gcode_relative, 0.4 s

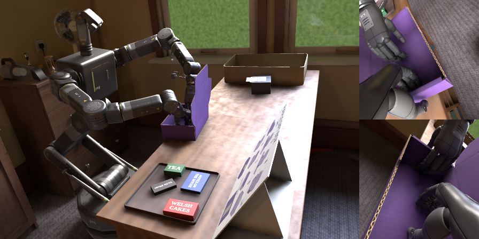R 590 -63 798, 0 0 -100, 13 99 0, 46, tips 15 17 124, 21 78 126, 5 78 125, -12 78 122, -28 80 109. L 560 106 815, -4 20 -98, -20 96 20, 33, tips 15 -32 124, 21 -79 125, 4 -80 126, -12 -80 121, -28 -73 109. Base. Camera 1156 -1166 1446, -42 80 -43, 90 41 -12

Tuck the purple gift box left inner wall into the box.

T1 G91 G1 X-0.1 Y0.2 Z0.1 A0.0 B0.0 C0.0 S31.2
T1 M100 (index) -0.4 -2.1 -0.2
T2 G91 G1 X-0.6 Y0.5 Z0.4 A-12.6 B-2.6 C0.4 S29.6
T2 M100 (thumb) -0.3 -2.6 0.0
T2 M100 (middle) -0.1 -1.0 -0.1
T2 M100 (ring) -1.1 -1.1 0.1
T2 M100 (little) -0.1 -1.0 -0.3
